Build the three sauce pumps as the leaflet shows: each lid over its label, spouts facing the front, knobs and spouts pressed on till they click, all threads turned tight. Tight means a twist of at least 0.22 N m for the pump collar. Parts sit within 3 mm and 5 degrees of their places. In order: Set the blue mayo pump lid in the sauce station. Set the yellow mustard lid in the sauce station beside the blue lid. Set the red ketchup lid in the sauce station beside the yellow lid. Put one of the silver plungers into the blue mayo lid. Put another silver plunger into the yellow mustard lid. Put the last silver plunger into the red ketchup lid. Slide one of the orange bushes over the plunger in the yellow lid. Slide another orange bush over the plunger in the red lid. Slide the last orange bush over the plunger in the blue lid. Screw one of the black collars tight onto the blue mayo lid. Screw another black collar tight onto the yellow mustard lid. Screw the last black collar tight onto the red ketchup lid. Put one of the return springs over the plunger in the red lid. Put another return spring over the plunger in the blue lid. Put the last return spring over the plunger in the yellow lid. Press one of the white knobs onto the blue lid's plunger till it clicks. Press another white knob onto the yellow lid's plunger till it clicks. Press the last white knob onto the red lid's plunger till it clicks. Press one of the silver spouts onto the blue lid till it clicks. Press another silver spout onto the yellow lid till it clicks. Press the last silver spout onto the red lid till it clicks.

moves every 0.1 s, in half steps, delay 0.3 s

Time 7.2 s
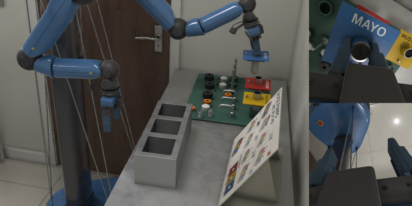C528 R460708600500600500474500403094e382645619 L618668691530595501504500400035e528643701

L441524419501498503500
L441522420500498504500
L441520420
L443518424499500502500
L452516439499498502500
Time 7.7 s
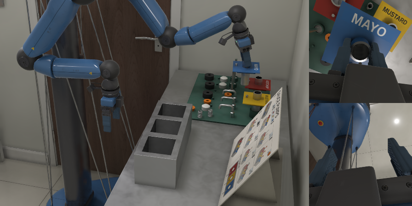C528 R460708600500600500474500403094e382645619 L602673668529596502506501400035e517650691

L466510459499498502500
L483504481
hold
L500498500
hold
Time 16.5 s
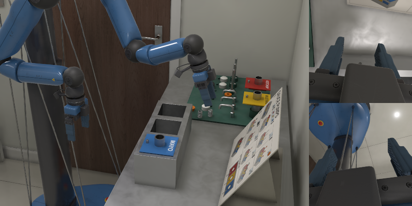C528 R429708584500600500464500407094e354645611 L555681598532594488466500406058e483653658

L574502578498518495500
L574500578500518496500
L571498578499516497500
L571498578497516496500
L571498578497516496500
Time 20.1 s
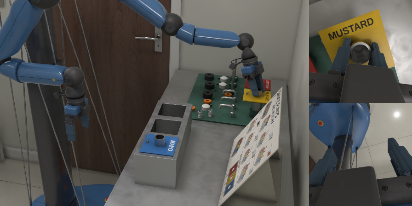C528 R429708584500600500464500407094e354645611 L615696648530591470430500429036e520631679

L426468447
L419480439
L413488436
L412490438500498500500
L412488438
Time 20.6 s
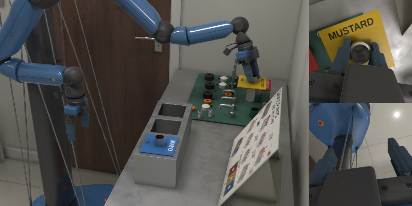C528 R429708584500600500464500407094e354645611 L604678641530591470430500429036e510641677

L414486439
L414486439
L414484439
L414482439
L414482439
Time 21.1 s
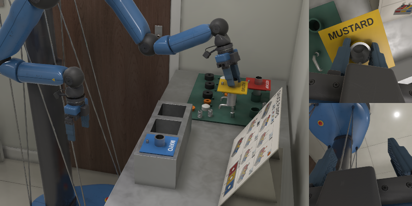C528 R429708584500600500464500407094e354645611 L583675626530591471431500428036e495651671

L414482439500498500500
L414482439
L416480440
L415480441
L415478441497500501500
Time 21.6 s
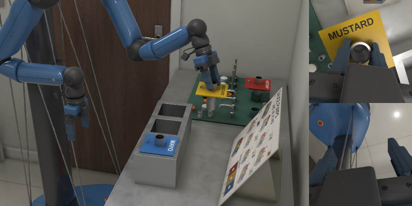C528 R429708584500600500464500407094e354645611 L559671609531591471431500428036e483656666

L417476442
L417474442
L417478442500500500500
L422492445
L432512452
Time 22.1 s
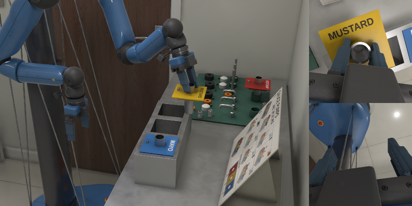C528 R429708584500600500464500407094e354645611 L534665591531590471432500427036e474657660

L457540470
L481566489
L495580497
L499582502
L499568502
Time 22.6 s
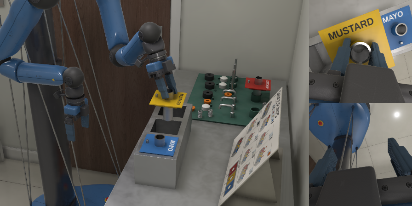C528 R429708584500600500464500407094e354645611 L515667578531590471432500427036e466657655

L499550502
L499528502
hold
hold
hold
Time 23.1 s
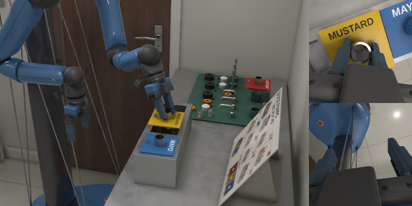C528 R429708584500600500464500407094e354645611 L514687577531590471432500427036e463661662

hold
hold
L500496500
hold
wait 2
L499504497502498501500
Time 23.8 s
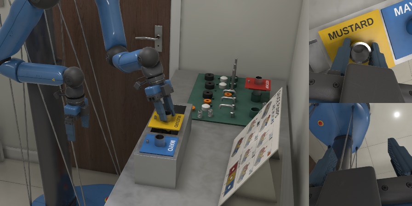C528 R429708584500600500464500407094e354645611 L514688578531590471432500427036e462661662

L499510497
L498514499
L497518501
L499520502
L499518502
hold
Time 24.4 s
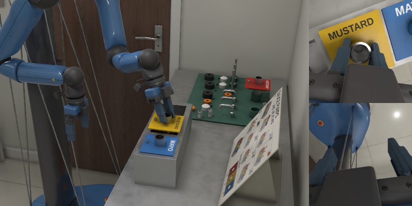C528 R429708584500600500464500407094e354645611 L514690577531591472432500426036e462661662

L500502500
hold
hold
L500502500499500502516
hold
L500500500
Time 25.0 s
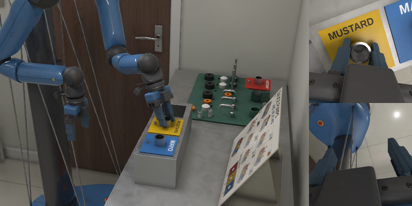C528 R429708584500600500464500407094e354645611 L514693577531591471433500426036e462661663

hold
L500500500
L500500500500500500500
L500494500
L500470500
L501442503500500500507
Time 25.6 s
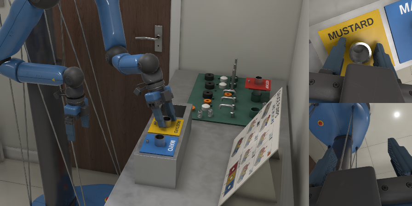C528 R429708584500600500464500407094e354645611 L514694577531591471433500426052e462661663

L507428508500498500500
L517428519
L541450544500494500500
L563476568499492497500
L572498581497490496500
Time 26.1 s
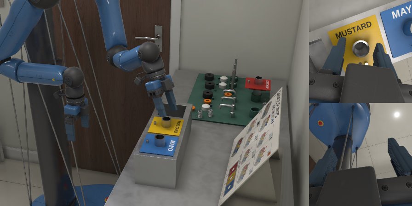C528 R429708584500600500464500407094e354645611 L515683578531591471433500426052e463660661

L573508584497490496500
L573512584499490497500
L571512583499490497500
L572512581499490497500
L574510582498488495500
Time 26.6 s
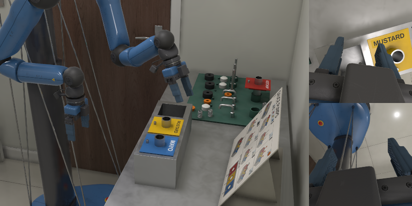C528 R429708584500600500464500407094e354645611 L533677598535589472439500421059e467662668

L574508582498488495500
L573506584499488497500
L573506584499488497500
L574506582498490495500
L574504582498490495500
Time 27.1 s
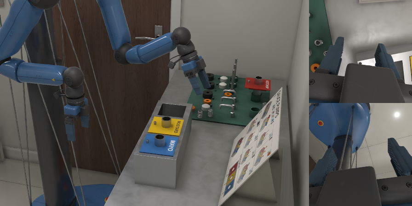C528 R429708584500600500464500407094e354645611 L553680621541588475447500415059e469663676

L573504584500488496500
L573504584500488496500
L573504584500488496500
L573504584498488495500
L570502585497490496500
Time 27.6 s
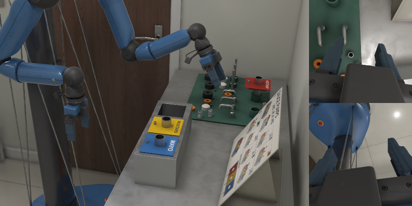C528 R429708584500600500464500407094e354645611 L573682644546586478456500410059e476662681

L570500585499490497500
L570498585500490496500
L570500585500490496500
L570504585500488496500
L573512579500490496500
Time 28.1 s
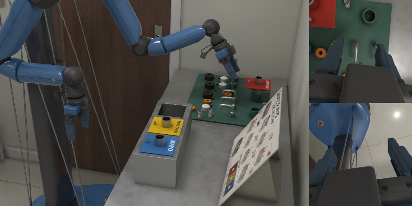C528 R429708584500600500464500407094e354645611 L594683667551584481466500406059e487658687

L574520569499492497500
L560528542501494498500
L541530517501496498500
L521520503
hold
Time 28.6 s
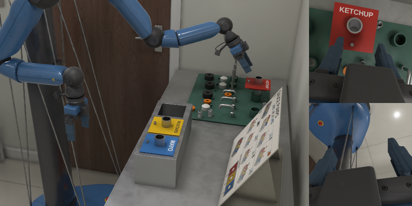C528 R429708584500600500464500407094e354645611 L614686689555582485474500403059e501650694

hold
hold
hold
hold
L500502500
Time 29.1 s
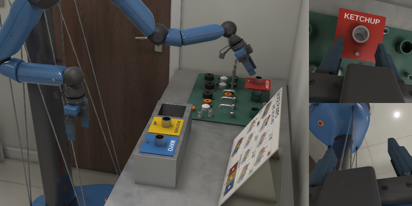C528 R429708584500600500464500407094e354645611 L617690690555582486475500403059e505647695

L500502500
hold
hold
L512512497
L525528494
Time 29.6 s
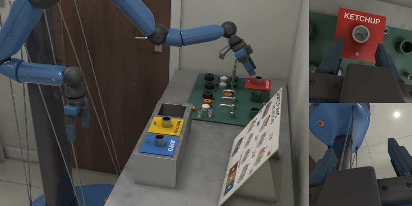C528 R429708584500600500464500407094e354645611 L617690690555582486475500403059e505647695

L528534491
L526534492
L520530494
L515524496501500498460
L510512498501500498460
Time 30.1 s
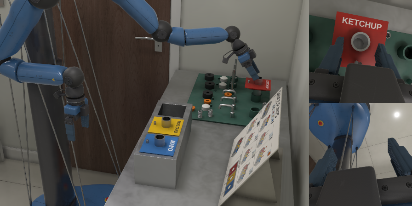C528 R429708584500600500464500407094e354645611 L623696688555582486475500403059e510643694

L504506497500500500460
L501500498498500499460
L500500500500500500460
L500500500500500500490
L500500500500500500490
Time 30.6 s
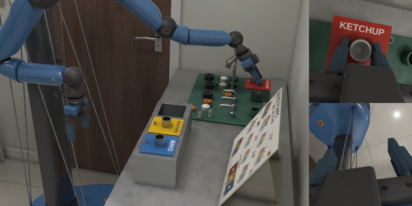C528 R429708584500600500464500407094e354645611 L626701687556582486475500403036e514638694

L500500500500500500490
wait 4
L500470500
L500440500
L497414496
L486406491
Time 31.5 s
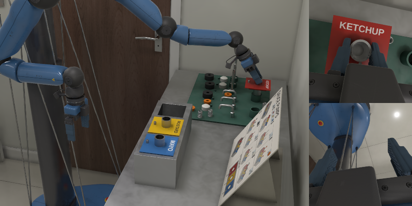C528 R429708584500600500464500407094e354645611 L626701687556582486475500403036e515638694

L462420473
L438444453
L422468440
L416482435
L414490434
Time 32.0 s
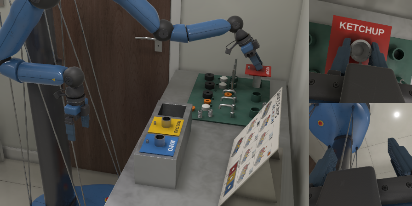C528 R429708584500600500464500407094e354645611 L624683686555582486475500403036e510643692

L414490434500498500500
L412490433
L412488433
L411484435
L411482435
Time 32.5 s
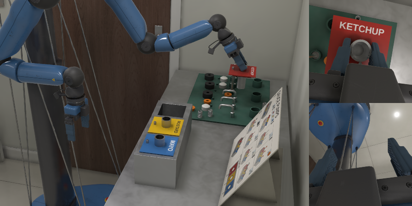C528 R429708584500600500464500407094e354645611 L602676670556582486475500403036e492655686

L414484434
L414484434498498499500
L412482433
L412482433
L414482434
